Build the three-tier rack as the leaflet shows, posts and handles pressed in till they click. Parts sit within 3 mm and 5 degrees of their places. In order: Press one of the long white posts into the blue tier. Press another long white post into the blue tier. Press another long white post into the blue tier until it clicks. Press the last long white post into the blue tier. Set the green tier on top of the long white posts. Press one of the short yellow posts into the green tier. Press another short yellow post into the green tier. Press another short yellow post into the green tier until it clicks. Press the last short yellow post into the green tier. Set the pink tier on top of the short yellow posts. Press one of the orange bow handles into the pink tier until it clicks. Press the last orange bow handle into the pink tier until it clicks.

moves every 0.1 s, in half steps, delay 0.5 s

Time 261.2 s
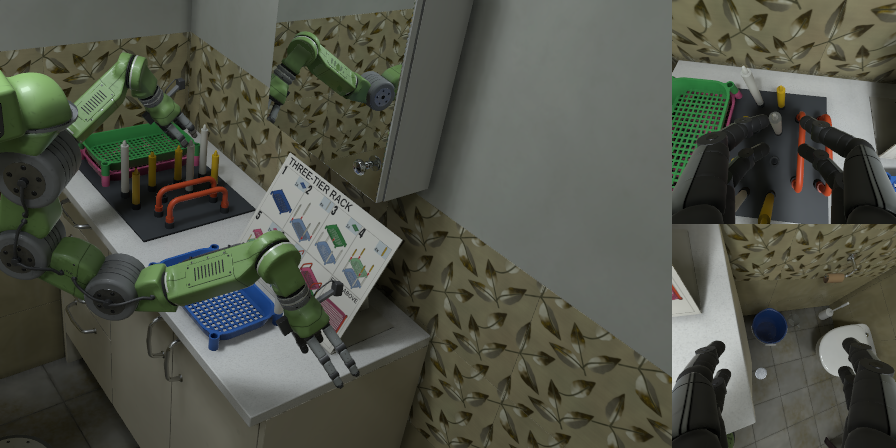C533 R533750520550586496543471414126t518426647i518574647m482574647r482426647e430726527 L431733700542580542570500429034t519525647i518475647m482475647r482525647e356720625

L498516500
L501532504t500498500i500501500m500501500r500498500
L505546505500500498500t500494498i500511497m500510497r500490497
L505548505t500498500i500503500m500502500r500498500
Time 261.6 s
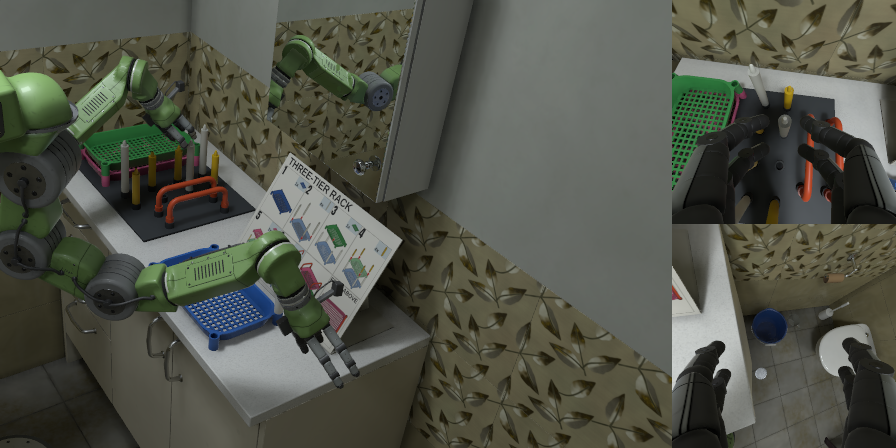C533 R533750520550586496543472414126t518426647i518574647m482574647r482426647e430726527 L431736701542580542571500429034t519525647i518475647m482475647r482525647e356720626

L503544505t500496500i500505500m500504500r500496500
L501532504i500503501m500502501r500498501
L500518502t500496500i500505500
Lt500496500i500505500m500504500r500496500
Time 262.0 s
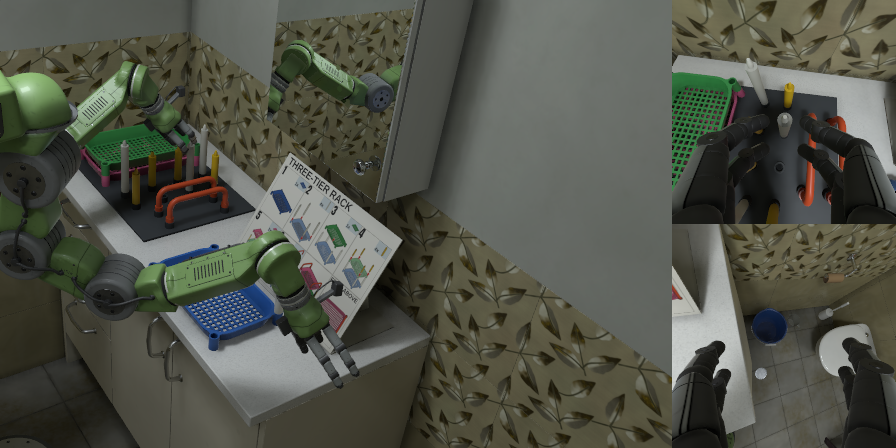C533 R533750520550586496543471414126t518426647i518574647m482574647r482426647e430726527 L432742702542580542571500429029t519523646i518478646m482478646r482522646e355722625

Li500505500m500504500r500496500
L496498499t500502500i500500499m500504500r500496500
Lt500502500i500500499m500504500r500496500
Lm500504500r500496500
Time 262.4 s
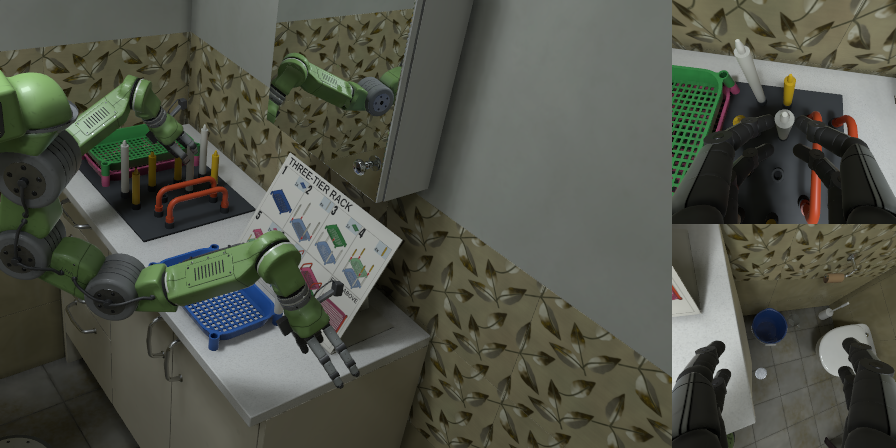C533 R533750520550586496543471414126t518426647i518574647m482574647r482426647e430726527 L433749703542580542571500429018t519518646i518484647m482482646r482518646e355725625

Lm500504500r500496500
Lm500504500r500496500
Lm500504500r500496500
Lm500504500r500496500
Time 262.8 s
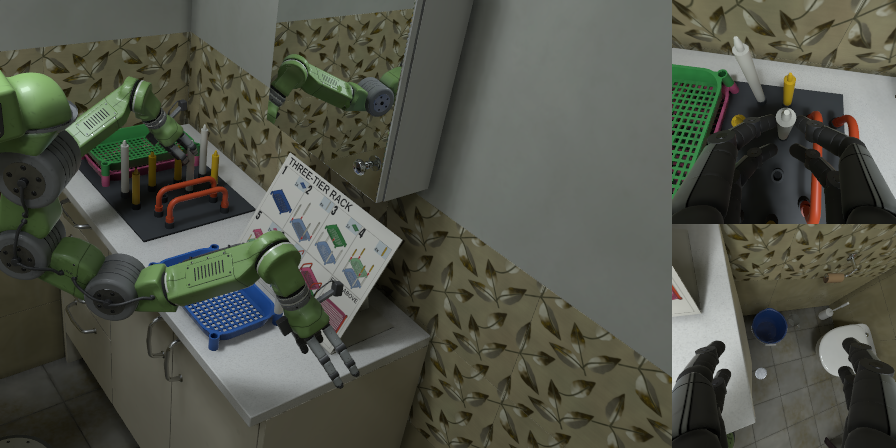C533 R533750520550586496543472414126t518426647i518574647m482574647r482426647e430726527 L433749703543580542571500429019t519519646i518484646m482486646r482514646e355725625

Lm500504500r500496500
Lt500492497i500511496m500510495r500490495
Lt500474488i500535481m500533478r500467478
Lt500497499i500504499m500505498r500495498
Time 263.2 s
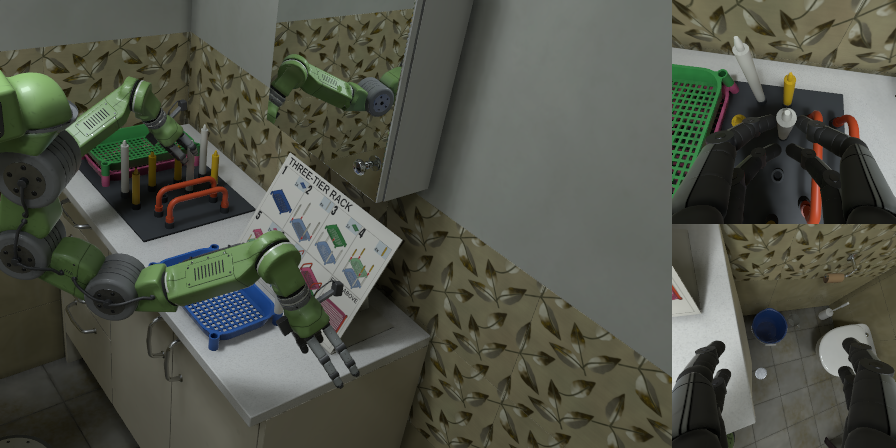C533 R533750520550586496543471414126t518426647i518574647m482574647r482426647e430726527 L433749703543580542571500429020t519519647i518484646m482491646r482509646e355725625

Lt500481491i500527485m500528483r500472483
Lt500466479i500546465m500544461r500455461
L498496500t500459470i500552451m500551446r500449446
L498480500i500552452m500550447
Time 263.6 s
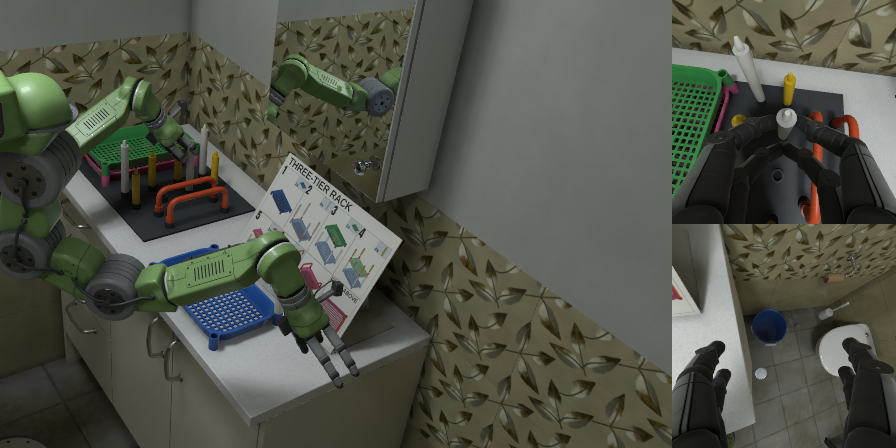C533 R533750520550586496543471414126t518426647i518574647m482574647r482426647e430726527 L433749703543580542571500429014t519517646i518487646m482495645r482505645e355725625

L498460498r500450447
L498434490t500465478i500548460m500547456r500453456
L500416482500502500500t500470483i500543469m500542465r500458465
L505406466500506502500t500476488i500537477m500536474r500464474
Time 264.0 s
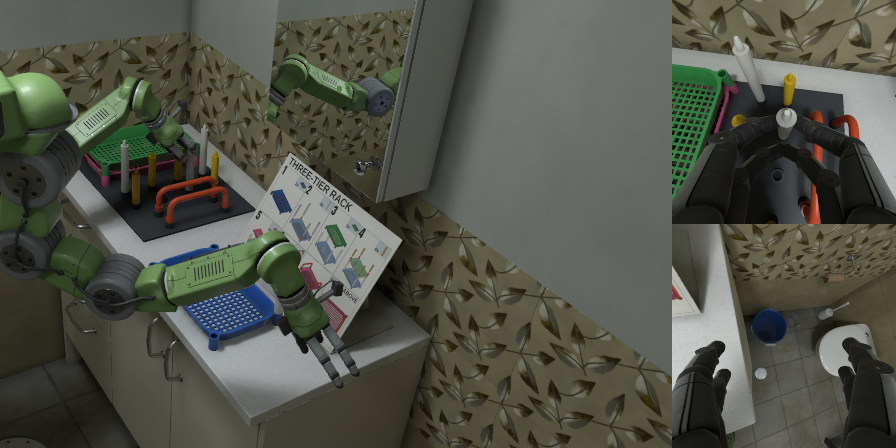C533 R533750520550586496543472414126t518426647i518574647m482574647r482426647e430726527 L433749703543580542571500429012t519516645i518487645m482496645r482504645e355725625

L510410449499510504500
L516428427497514505500t500471484i500542471m500541467r500459467
L522452408497518505500t500467480i500545465m500544461r500455460
L524474397497522505500t500463476i500549458m500547454r500452453
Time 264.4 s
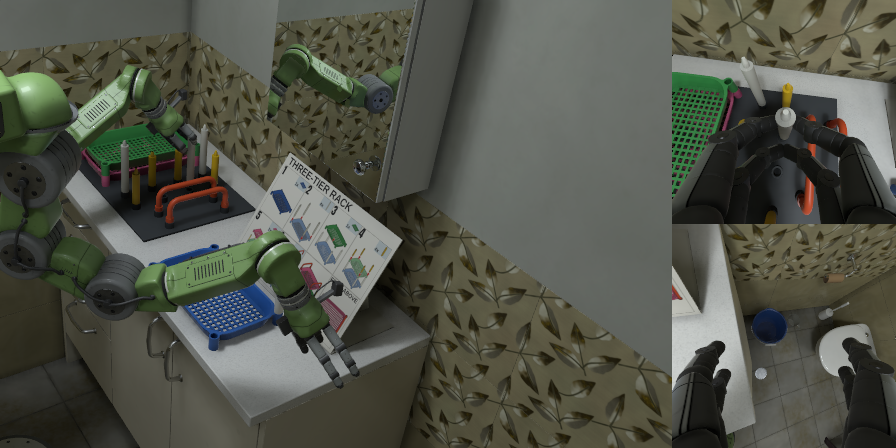C533 R533750520550586496543471414126t518426647i518574647m482574647r482426647e430726527 L433737701543580542570500429012t519515644i518487645m482496645r482504645e357721626

L523488393497522505500t500460472i500552452m500550447r500450447
L523496393496522503500
L523498393496522503500
L525500393496522503500
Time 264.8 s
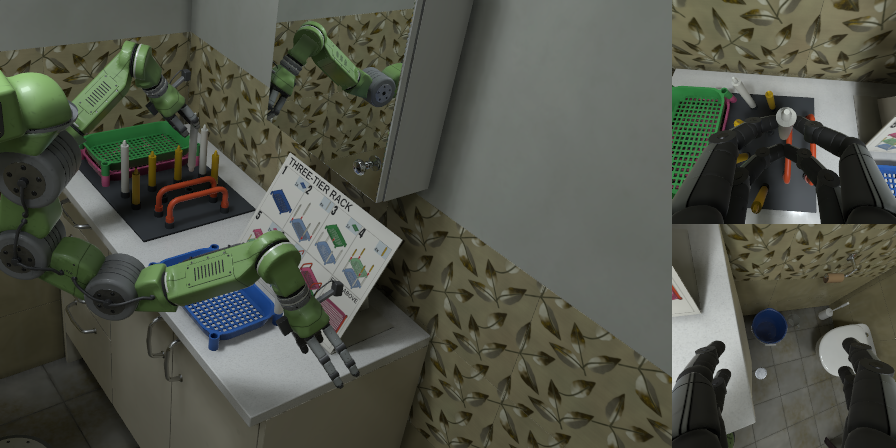C533 R533750520550586496543471414126t518426647i518574647m482574647r482426647e430726527 L437722686545581537563501422012t519516645i518487645m482496645r482504645e360715623

L525500393496522503500
L523500393498522502500t500463475i500550456m500548452r500452451
L523498393498522500500t500467480i500546464m500544460r500456460
L523500393496522501500t500473485i500540472m500539469r500461469
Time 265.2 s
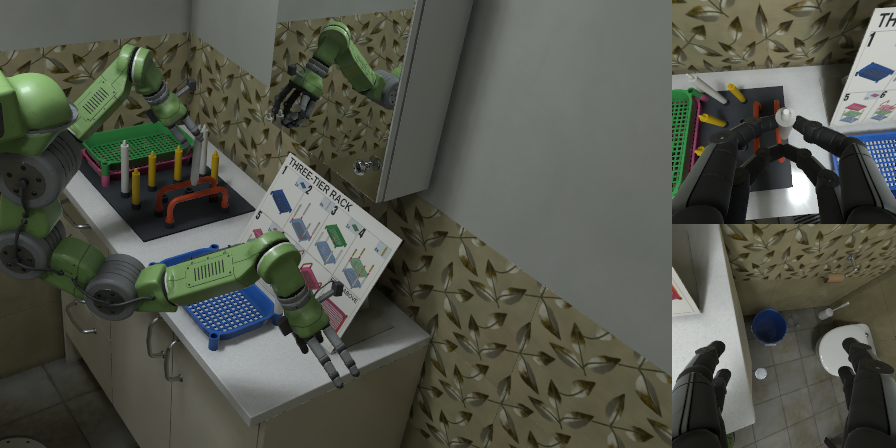C533 R533750520550586496543471414126t518426647i518574647m482574647r482426647e430726527 L443720663548583528550501413012t519515645i518487645m482496645r482504645e360715614

L523502393498522498500t499478489i500534479m500533476r500466476
L523506393498524498500t499480491i500532482m500531480r500469479
L523510393498524498500t500482492i500529484m500528482r500472482
L523512395498522498500t500479490i500531482m500531479r500469479
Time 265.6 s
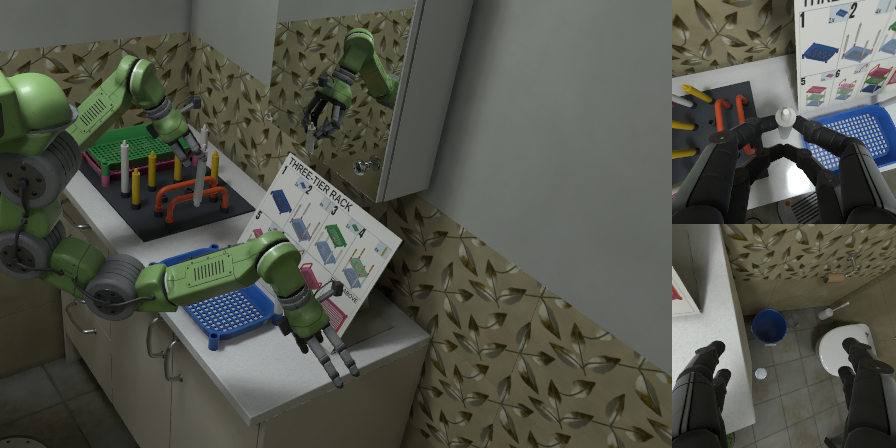C533 R533750520550586496543471414126t518426647i518574647m482574647r482426647e430726527 L449720640550584520535501406012t519515645i518487645m482496645r482504645e361716606

L523516395500522498500t500480492i500528485m500529482r500471482
L523520395499522496500
L523522395499522496500t500478490i500531482m500531479r500468479
L521524396497520496500t500473486i500536477m500537473r500463473
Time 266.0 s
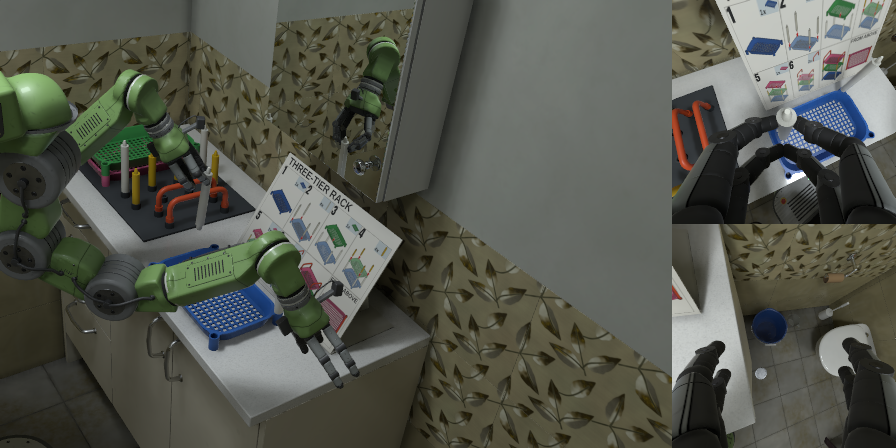C533 R533750520550586496543471414126t518426647i518574647m482574647r482426647e430726527 L455722616553584510519500402013t518516645i518487645m482495645r482505645e362717599

L521526396499520494500t500469482i500541471m500541467r500459466
L521526396499522494500t500466478i500545464m500545460r500455459
L522526398499522494500t500463475i500549458m500548454r500452453
L521528404499520494500t501460472i500552452m500550447r500450447
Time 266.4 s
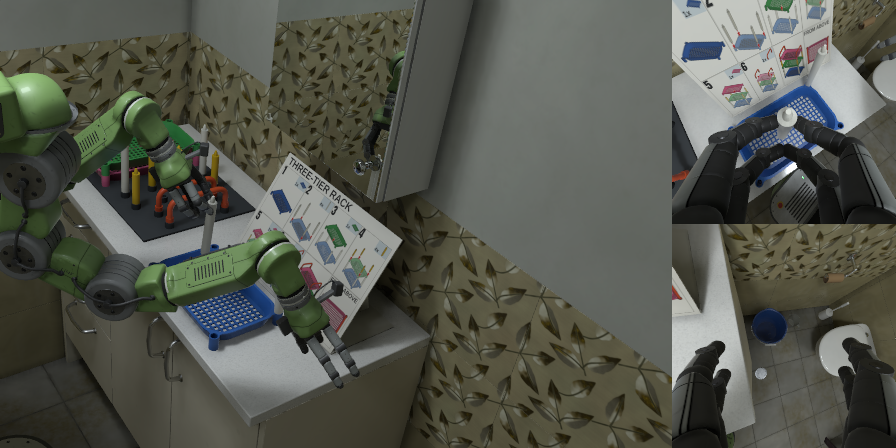C533 R533750520550586496543471414126t518426647i518574647m482574647r482426647e430726527 L461726594555583502503500400013t518517646i518487645m482495645r482505646e364719592

L519532414499518494500t501461472
L511534445499512494500
L503534475
L499522494500502498500
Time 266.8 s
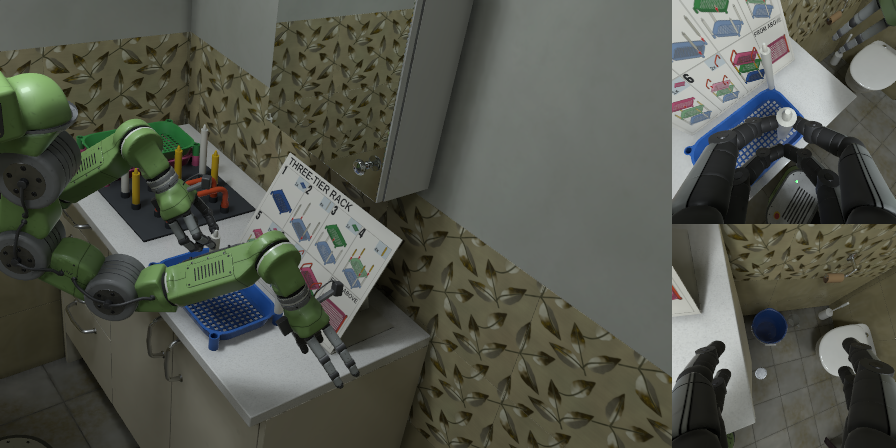C533 R533750520550586496543471414126t518426647i518574647m482574647r482426647e430726527 L466732571557582493488500401012t518515645i518487645m482496645r482504645e365721585

Lt499466478i500548460m500546456r500453455
Lt499470483i500543468m500542465r500458464
Lt499476487i500537476m500536473r500463473
Lt500482492i500530484m500529482r500470481
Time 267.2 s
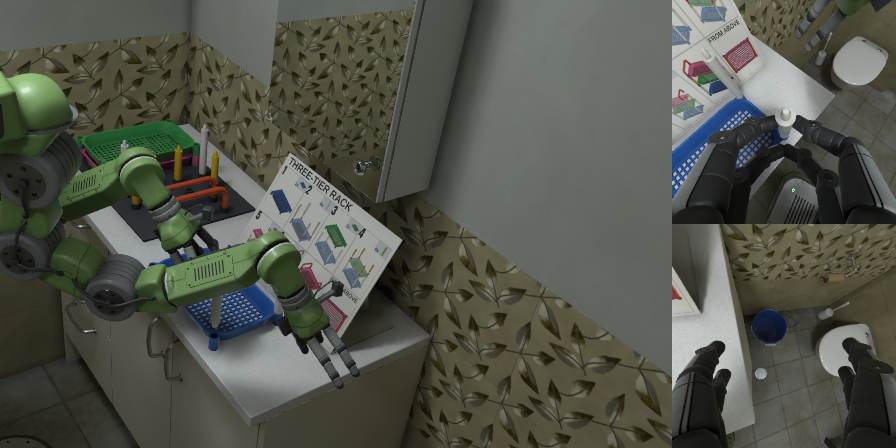C533 R533750519550586496543472414126t518426647i518574647m482574647r482426647e430726527 L469739558558580488479500402012t519515645i518487645m482496645r482505645e365724581

L496506501i500529484m500528482r500471482
L496514503502500502500
L496520503
L498522502
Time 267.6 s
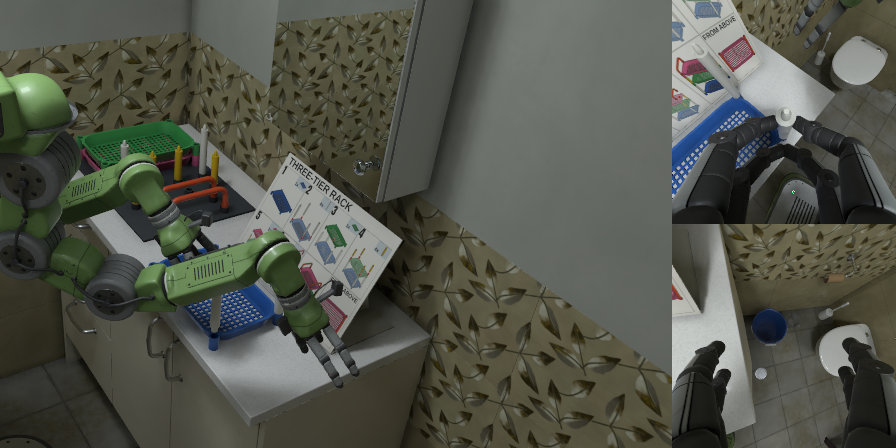C533 R533750520550586496543471414126t518426647i518574647m482574647r482426647e430726527 L470740558559580487479500402012t518515645i518487645m482496645r482505645e365724581

L498526500
L496534499t500478489i500531482m500531479r500468478
L494546501t500474486i500536477m500536473r500463472
L494556501t499469482i500540472m500541466r500459466
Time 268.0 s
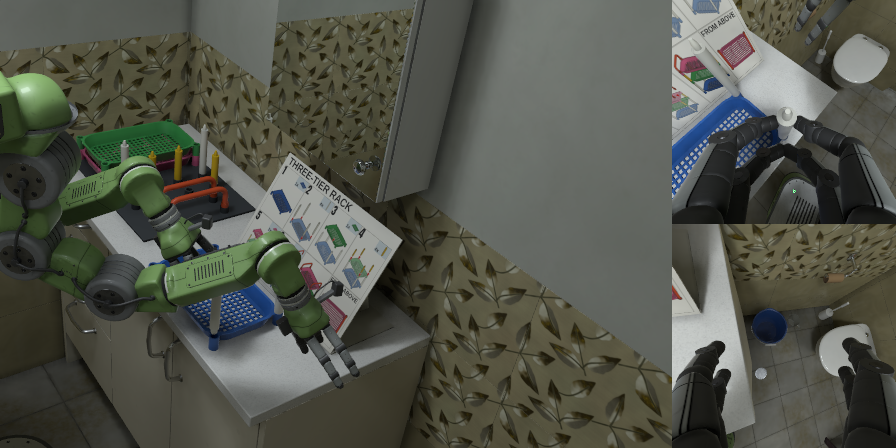C533 R533750520550586496543472414126t518426647i518574647m482574647r482426647e430726527 L469743558558581488479501402013t518516646i518487645m482495646r482505646e365725581

L498544502t499468480i500541468m500544460r500455459
Lt500471480i500536469m500548453r500451452
Lt500507504i500490507m500500501r500499501
Lt500505504i500493507
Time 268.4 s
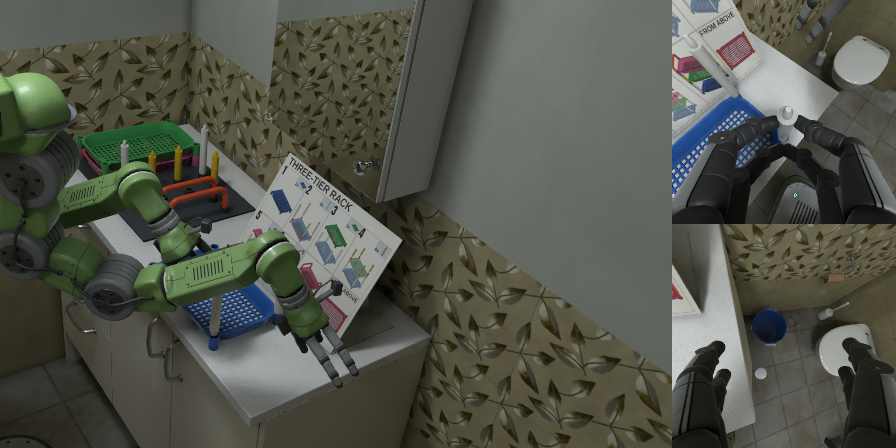C533 R532749519550586496543471414126t518426647i518574647m482574647r482426647e430726527 L469746558560579488479501402008t519514645i518491643m482496645r482505646e363727581

Lt500503504i500494506
Lt500499502i500500503
Lt500496500i500503500
Lt500495500i500503500
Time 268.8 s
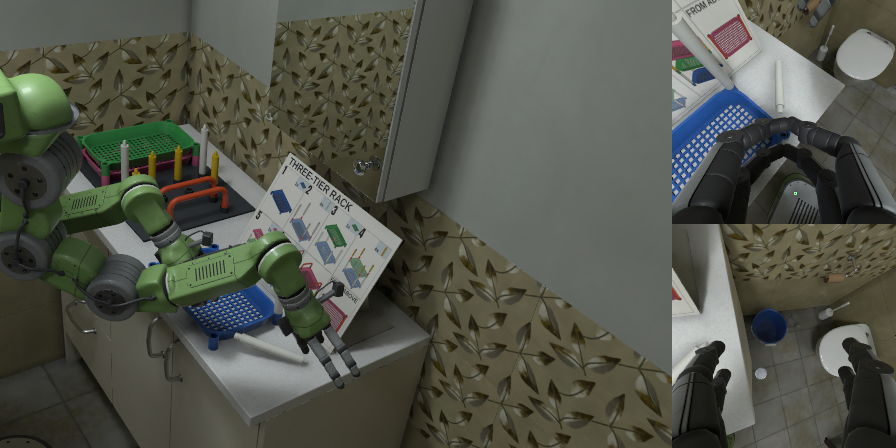C533 R533750520550587496543472414126t518426647i518574647m482574647r482426647e430726527 L470752558558581488479501402000t519509643i518499641m482495646r482505646e362728582

Lt500495500
Lt500495500
Lt500485492i500523487m500523487r500476487
Lt500487493i500521489m500521489r500479489
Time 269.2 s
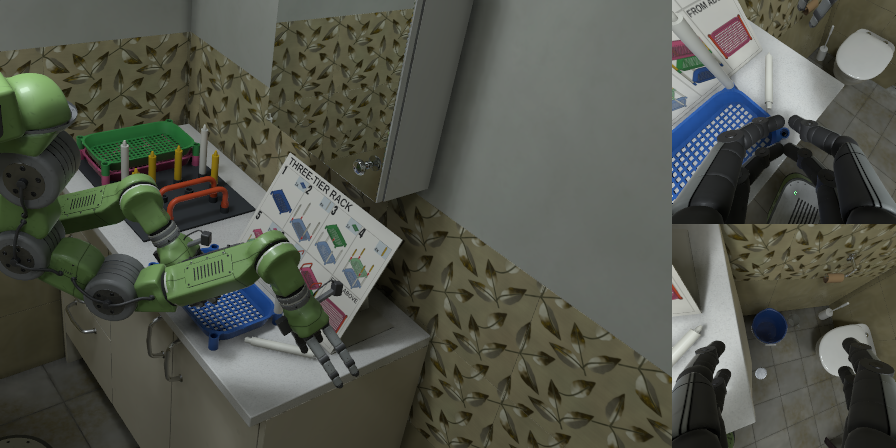C533 R533750520550586496543471414126t518426647i518574647m482574647r482426647e430726527 L470752558558580488479501402000t519510647i518495647m482493647r482507648e362728582

Lt500495498i500510496m500510496r500490496
Lt500498499i500505498m500506498r500494498
Lt500498498r500495497
Lt500498498i500505497m500506497
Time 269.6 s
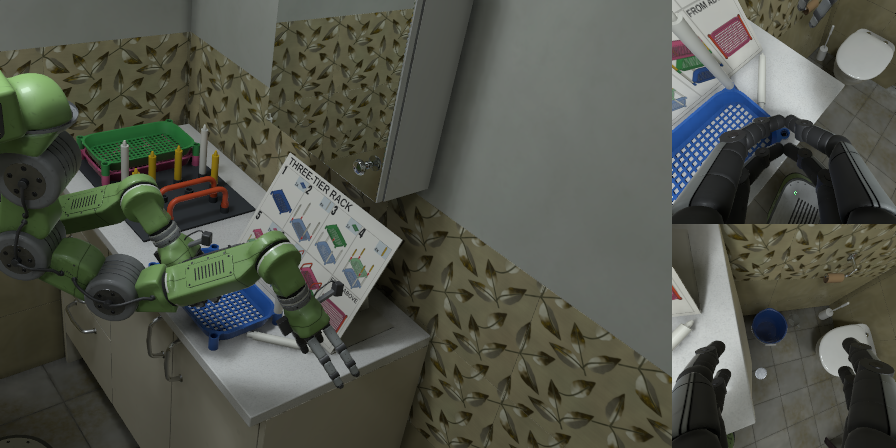C533 R533750520550586496543472414126t518426647i518574647m482574647r482426647e430726527 L470752558558581488479501402000t519506647i518495647m482494647r482505647e362728582

hold
R496498501t500504500i500496500m500496500r500504500 L490494502
R495498505502502502500t500510500i500490500m500490500r500510500 L478486504i500504498
R496500509503504504500t500512500i500489500m500489500r500511500 L466476515500498500500m500505498
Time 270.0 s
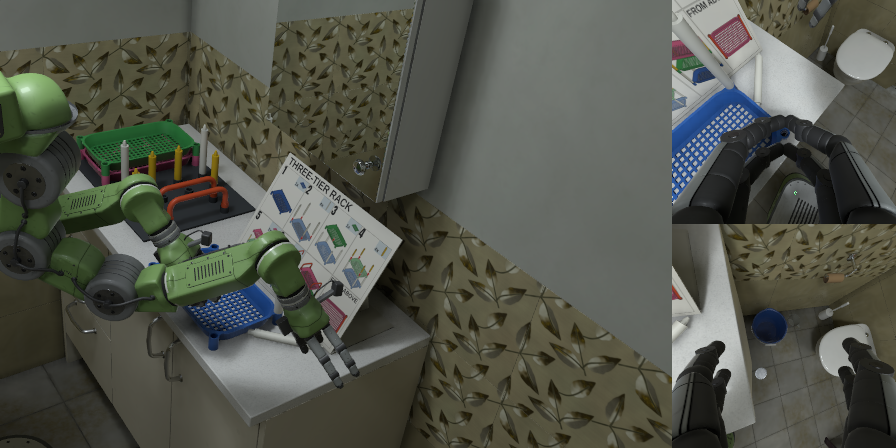C533 R533750520550586496543472414126t518426647i518574647m482574647r482426647e430726527 L470752558558581488479501402000t519507647i518495647m482494647r482506647e362728582

R495500513503504504500t500510500i500489500m500489500r500511500 L457472541500494502500r500495498
R493502518503506505500t500507500i500489500m500489500r500511500 L459472570501488504500t500498499m500504498
R492504522504508507500t500505500i500489500m500489500r500511500 L467478588499484504500t500500499i500500499m500500498r500499498
R495504526506510507500t500505500i500489500m500489500r500511500 L478482601499482506500t500504500i500494500m500495499r500505499
R494506530506510509500t500506500i500489500m500489500r500511500 L483484606501480506500t500505500i500492500m500493500r500507500
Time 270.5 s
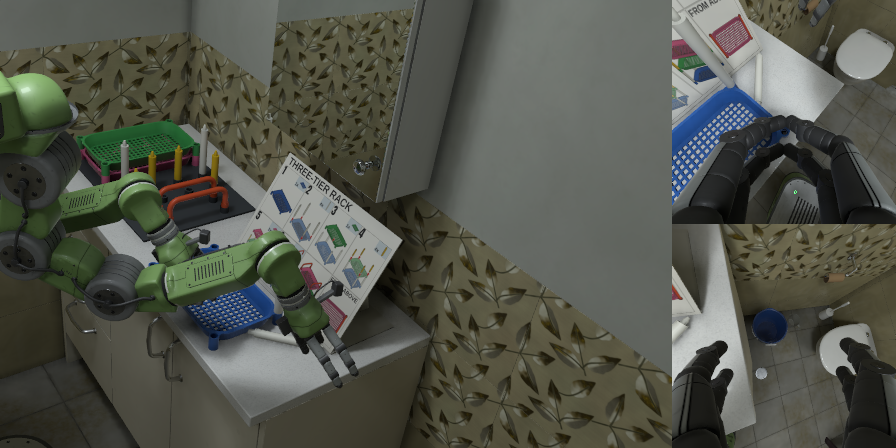C533 R533750520549587497542473413117t518434647i518566647m482566647r482434647e431726527 L467750559558580488479501402000t519508646i518495646m482494647r482506647e360729582

R494506532506512509500t500507500i500489500m500489500r500511500 L483486606501480504500t500505501i500493501m500493501r500507501
R492504532506512509500t500508500i500489500m500489500r500511500 L482488604501480504500t500502501m500496501r500504501
R492506532508512511500t500509500i500489500m500489500r500511500 L482484604501480504500t500502500i500497500m500497500r500503500
R492506532506512511500t500509500i500488500m500488500r500512500 L480484602501478504500t500501500m500499500r500501500
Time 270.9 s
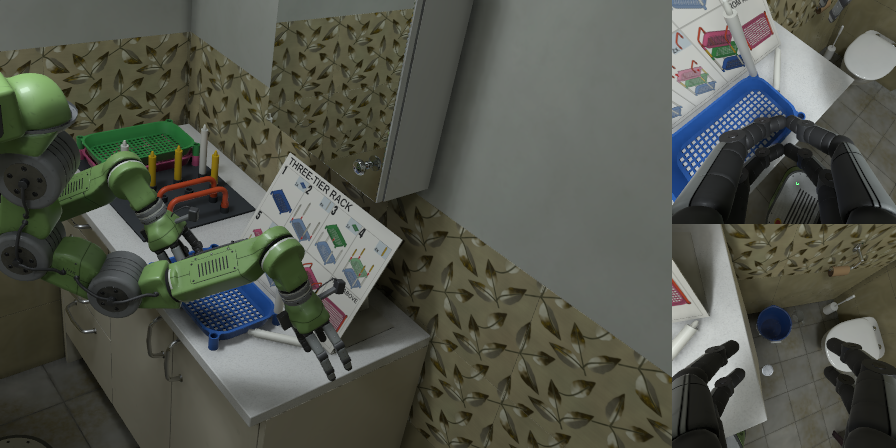C533 R532751524545589496539477411093t518444647i518553647m482553647r482447647e432724528 L459745575557582493488500401000t519509646i518494646m482493646r482507646e355729588

R492504532506514511500t500509500i500488500m500488500r500512500 L480486604501478504500t500501500i500498500m500498500r500502500
R492506532506514511500t500510500i500488500m500488500r500512500 L482486604503480504500m500499500r500501500
R492506532506512509500t500512499i500494499m500494499r500506499 L482484602502480502500t500502500i500498500m500498500r500502500
R492506532504512509500t500512499i500496499m500496499r500504499 L482484602502480502500t500501500i500499500m500499500r500501500
